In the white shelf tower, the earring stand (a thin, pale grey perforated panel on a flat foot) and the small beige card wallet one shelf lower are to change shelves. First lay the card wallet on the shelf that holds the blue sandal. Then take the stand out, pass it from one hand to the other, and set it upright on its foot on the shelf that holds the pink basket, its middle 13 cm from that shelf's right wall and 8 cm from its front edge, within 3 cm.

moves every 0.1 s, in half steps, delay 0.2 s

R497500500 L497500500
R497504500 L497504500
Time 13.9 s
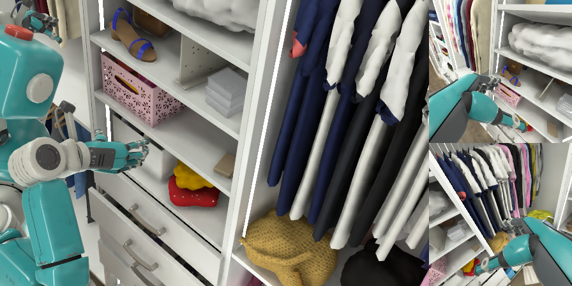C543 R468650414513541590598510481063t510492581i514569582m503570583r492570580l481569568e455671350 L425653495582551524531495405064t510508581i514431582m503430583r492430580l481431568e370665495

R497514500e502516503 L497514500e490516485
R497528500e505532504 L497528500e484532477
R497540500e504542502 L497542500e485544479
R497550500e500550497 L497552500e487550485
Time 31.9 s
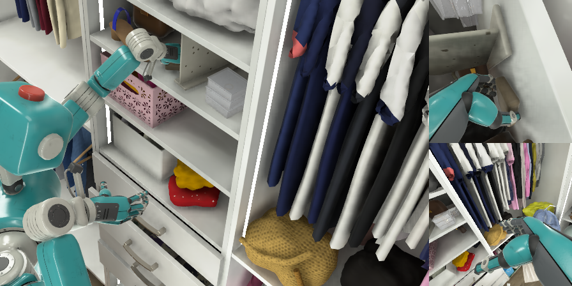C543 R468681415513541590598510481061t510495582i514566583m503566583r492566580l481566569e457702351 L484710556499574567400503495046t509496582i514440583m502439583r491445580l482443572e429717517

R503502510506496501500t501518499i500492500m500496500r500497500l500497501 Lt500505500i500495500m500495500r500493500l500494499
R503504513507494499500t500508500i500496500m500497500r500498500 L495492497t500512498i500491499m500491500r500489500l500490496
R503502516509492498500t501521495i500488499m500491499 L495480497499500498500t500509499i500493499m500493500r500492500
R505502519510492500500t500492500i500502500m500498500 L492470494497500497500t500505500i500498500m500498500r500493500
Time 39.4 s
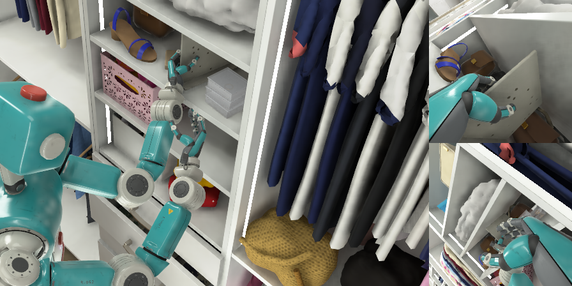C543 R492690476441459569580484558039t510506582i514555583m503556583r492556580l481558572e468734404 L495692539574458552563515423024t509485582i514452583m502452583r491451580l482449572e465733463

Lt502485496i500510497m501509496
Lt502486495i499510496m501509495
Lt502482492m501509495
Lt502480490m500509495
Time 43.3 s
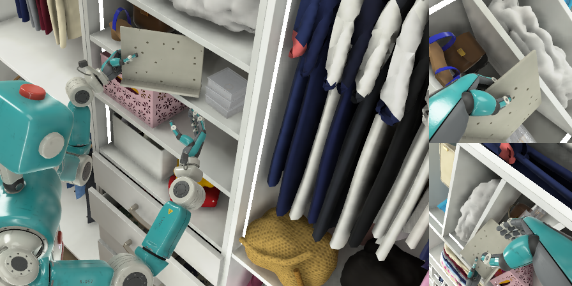C543 R492690475441459569580484558039t510506582i514555583m503556583r492556580l481558572e468734404 L461689531588457480485516402000t511471581i515461582m504462580r491452580l482451572e422756499

L492496484502532499500
L495496481502532499500
L499498480499532498500
L502498477499530498500
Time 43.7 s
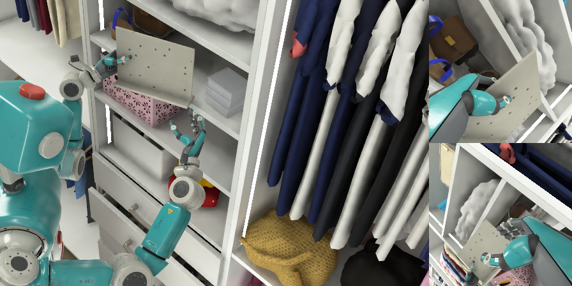C543 R492690476441459569580484558039t510506582i514555583m503556583r492556580l481558572e468734404 L458689528581457460463516409000t511471581i515461582m504462580r491452580l482451572e418755501

L505498478500530500500
L505498478500532500500
R496498498 L505498478499532498500
R489498506 L505500478499530498500
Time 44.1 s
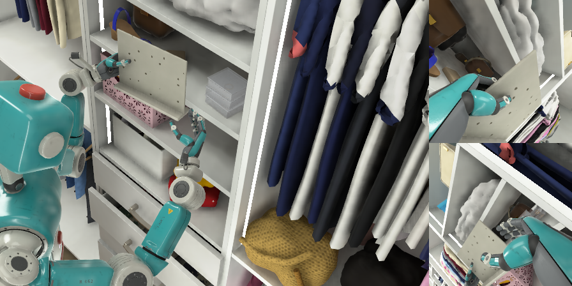C543 R492690476441459569580484558039t510506582i514555583m503556583r492556580l481558572e468734404 L459689524569457442443515420000t511471581i515461582m504462580r491452580l482451572e418754502

R484498515 L505500478500528500500
R483498517501502502500e499494511 L505498483500522500500
R483498514e499494508 L501498489500516500500
R488498507e499494506 L498498491
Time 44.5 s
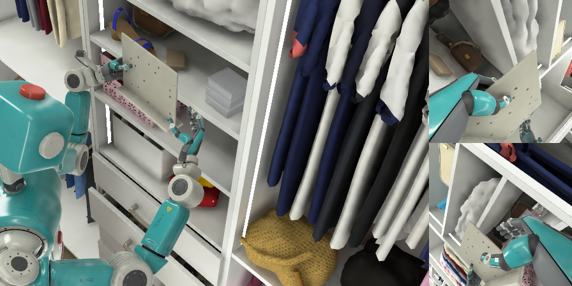C543 R491690478441458569580484558039t510506582i514555583m503556583r492556580l481558572e468734406 L460690519555456428426515434000t511471581i515461582m504462580r491452580l482451572e420753503

R491498502e501494507 L499498493499504498500
Re499496506
hold
hold
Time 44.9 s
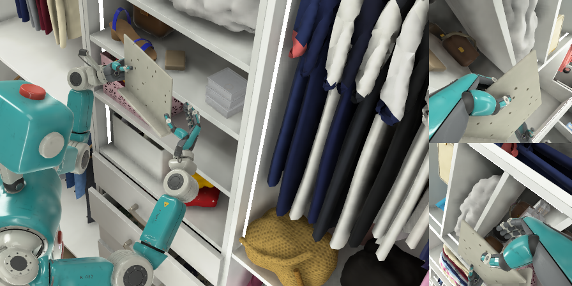C543 R489690481442458570580485558039t510506582i514555583m503556583r492556580l481558572e468733406 L461690518549456424421515440000t511471581i515461582m504462580r491452580l482451572e421752504

hold
R488498507t500506500i500495500m500495500r500495500l500496500
R478496518e500488513
R469496528499500498500i500495500m500495500r500495500l500496500e501482514
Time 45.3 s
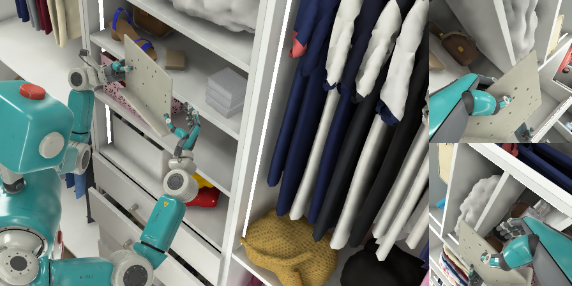C543 R489690481442458570580485558039t510506582i514555583m503556583r492556580l481558572e468733406 L461690518548456424421515441000t511471581i515461582m504462580r491452580l482451572e421752504

R467496532t500504500m500499500r500496500l500496500e498484523
R470496530t500511498i500494499m500497499e493488523 L496498495
R476498522t500504499i500497499
R483498514t500499500i500500499m500499500
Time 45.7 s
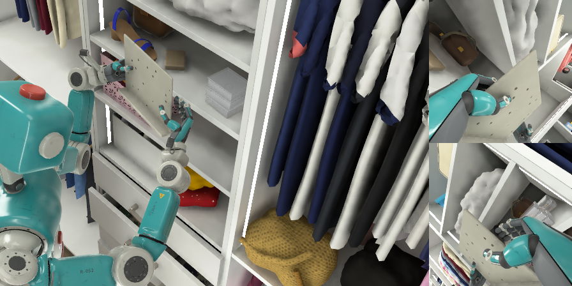C543 R484689487442458570580485558028t510512582i514550583m503551583r492551580l481553572e468730409 L461690518549456424421515441000t511471581i515461582m504462580r491452580l482451572e421752504

R486498509i500502500
R491498502i500502501
hold
hold
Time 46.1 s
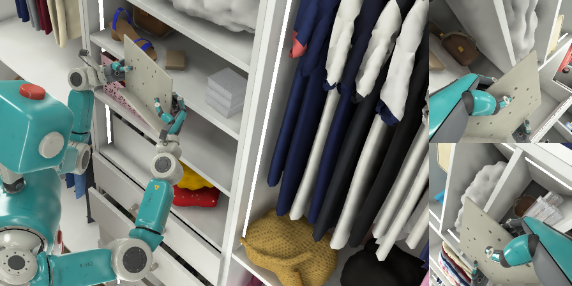C543 R481689491442458570580485558024t510515582i514548582m503549583r492549580l481550572e467729412 L461690518549456424421515441000t511471581i515461582m504462580r491452580l482451572e421752504

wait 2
Rt500509501i500495501m500495501r500498500l500498500
Rt500515499i501490498m500490497
Rt501516498i500490498
Rt502516495i500490497m500490496
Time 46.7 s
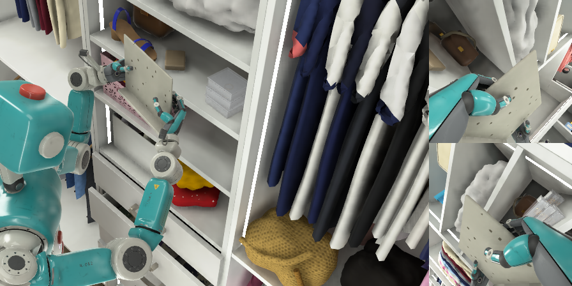C543 R480689492442458570580485558024t510515582i514548583m503549583r492549580l481550572e467729412 L461690518549456424421515441000t511471581i515461582m504462580r491452580l482451572e421752504

Ri499490496m500491495
Rt503515493m501491495
Rt503520489m501492495
hold
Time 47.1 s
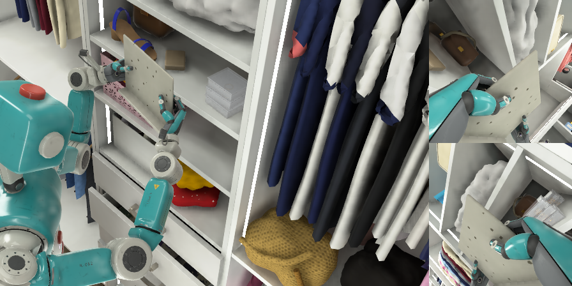C543 R480689492442458570580485558001t511528581i514539582m502538580r492547580l481549572e467729412 L461690518549456424421515441000t511471581i515461582m504462580r491452580l482451572e421752504

Rt502520489
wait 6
L496498498502500499500t501490495i499505498m500504497
Lt499500500i500501500m500501500
L494498499500500500500t500502500i500498500m500498500r500498500l500498500
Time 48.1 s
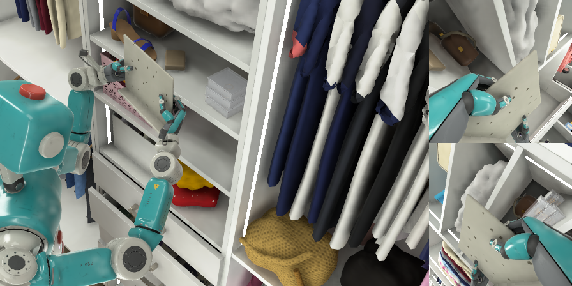C543 R480689492442458570580485558000t511528581i514539581m503537579r492547580l481549572e467729412 L461690518549456424421515441000t511471581i515461582m504462580r491452580l482451572e421752504

L493498501t500504500i501496500m500496501r500495500l500495500
L489498506t500513500i500488500m500488501r500489500l500491500
R495498494 L483498514t500521500i500483501m500485502r500488500l500488498
L473500527t499517500i499489501m499488502r500494500l500494499
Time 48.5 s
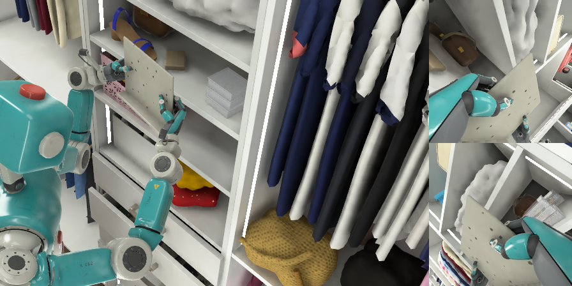C543 R480689492442459570580485558000t511528581i514539581m503537579r492547580l481549572e467729412 L460690519549456424421515441005t511474582i516459582m504460580r491451580l482449572e421752504

L466500538i498495500r500501500l500501500
L464498545m499497501l500503501
L466498543
L474498531i500499500
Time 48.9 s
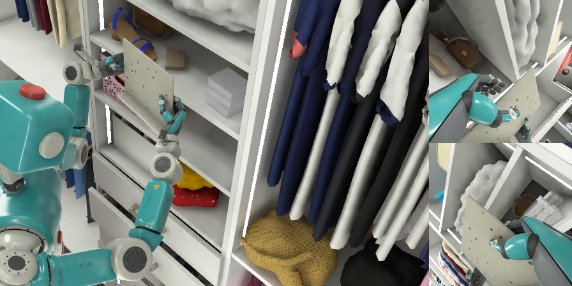C543 R480689492442459570580485558000t511528581i514539581m503537579r492547580l481549572e467729412 L456690525549456424421515441038t510493582i515445583m503446582r491441581l482440571e420750506

L482498520
L489498509
L493498501
L496498498
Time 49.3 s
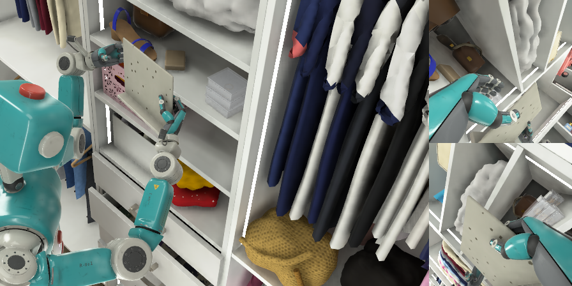C543 R480689492442459570580485558000t511528581i514539581m503537579r492547580l481549572e467729412 L450690533549456424421515441040t510494582i514444583m503445583r491444581l482442572e418745510

hold
hold
hold
hold
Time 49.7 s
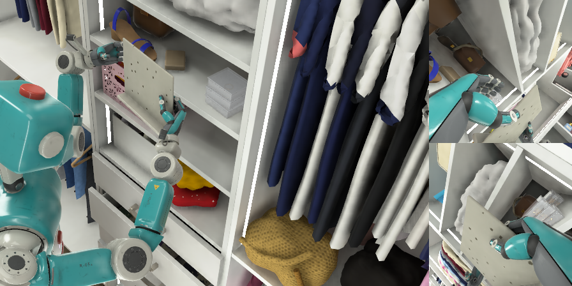C543 R480689492442459570580485558000t511528581i514539581m503537579r492547580l481549572e467729412 L450690534549456424421515441040t510494582i514444583m503444583r491444581l482442572e418745510

hold
L498498494
hold
L498498494
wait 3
R496502495 L496504495
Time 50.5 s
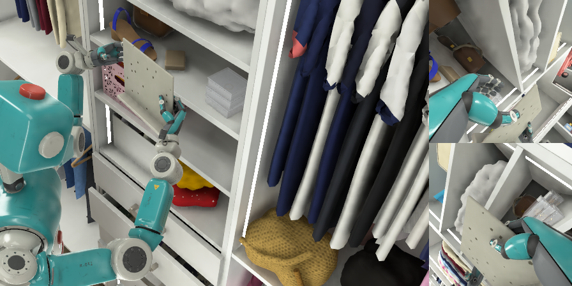C543 R480689492442459570580485558000t511528581i514539581m503537579r492547580l481549572e467729412 L450690533549456424421515441040t510494582i514444583m503444583r491444581l482442572e418745510

R496512495e498514507 L496514495e504514502
R496524495e498530507 L497526497e505526503
R496534495e498542510 L497536497e505536503
R496544495e495550509 L499544496e506542501
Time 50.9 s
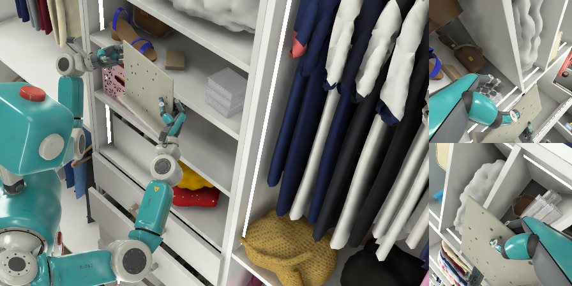C543 R480692492442459570580485558000t511528581i514539581m503537579r492547580l481549572e467731412 L450692533548456424421515441040t510494582i514444583m503444583r491444581l482442572e418747510

R495552497e492558509 L499552496e506548498
R493552495e492558509 L496552495e506548498
R495546494e495550509 L496546495e504544499
R496540495e496544508 L497542497e503540500
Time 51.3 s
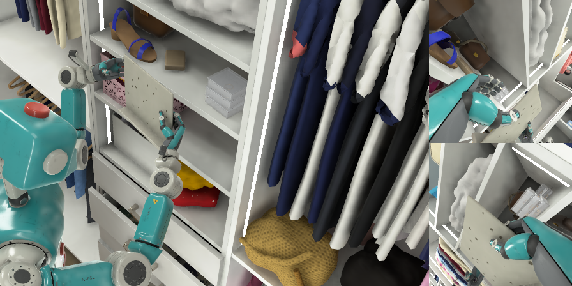C543 R481702492442459570580485558000t511528581i514539581m503537579r492547580l481549572e467741412 L450703533549456424421515441040t510494582i514444583m503444583r491444581l482442572e419756509

R496536495e498540510 L497538497e503538503
R496538495e498542507 L497538497e504538502
R496536495e498542507 L496538495e504538502
R496538495498500501500e496544508 L496540495e503540500
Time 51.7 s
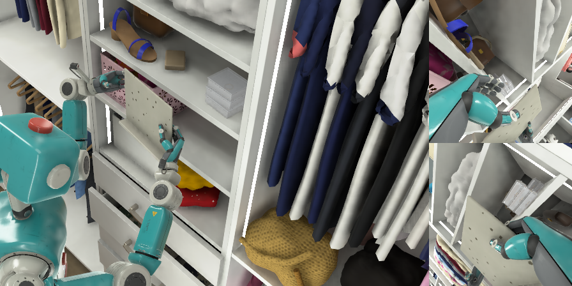C543 R481712492442459570580485558000t511528581i514539581m503537579r492547580l481549572e467752413 L450712533549456424421515441040t510494582i514444583m503444583r491444581l482442572e420765509

R496540495e496544508 L497540497e503540500
R495536494e498542507 L497538497e503538503
R493536495e498542507 L496538495e503538503
R495536497503500500500e499540508 L496538495e504538502
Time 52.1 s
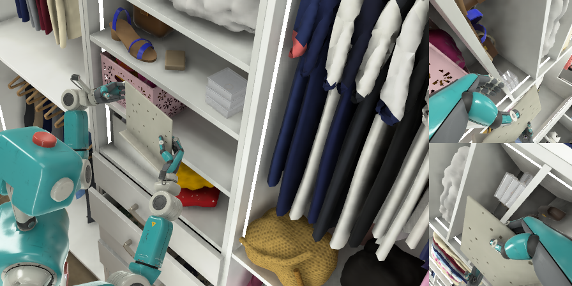C543 R481721492442459570580486558000t511528581i514539581m503537579r492547580l481549572e467761413 L450721533549456424421515441040t510494582i514444583m503444583r491444581l482442572e420774509

R496538495e498542507 L499540496e504540502
R496538495e498544507 L497538497e504540502
R496538495e498544507 L497538497e504540502
R493536495e499542506 L496538495e504540502
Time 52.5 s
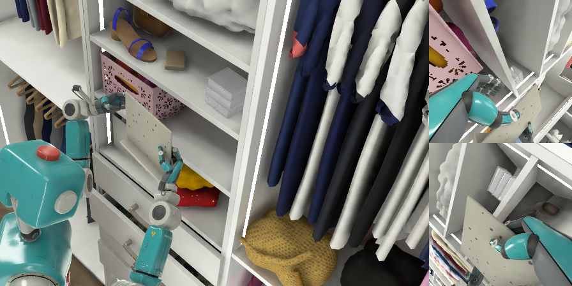C543 R481729492442459570580485558000t511528581i514539581m503537579r492547580l481549572e467770413 L450730533549456424421515441040t510494582i514444583m503444583r491444581l482442572e421783509

R493534495e501540507 L496536495e503538503
R495528497e502534506 L497530497e502534506
R495516497e502524506 L497518497e502524506
R495506494e498512507 Le503510503
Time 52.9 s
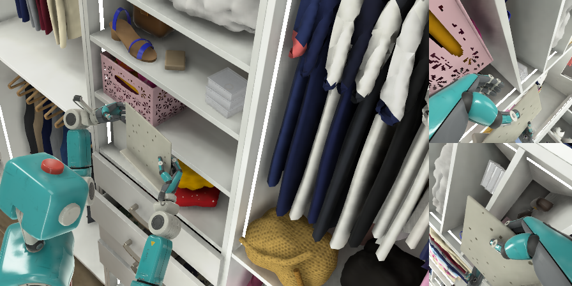C543 R481738492442459570580485558000t511528581i514539581m503537579r492547580l481549572e468779413 L450738533549456424421515441040t510494582i514444583m503444583r491444581l482442572e421792510

L496500495
R493498495
hold
hold
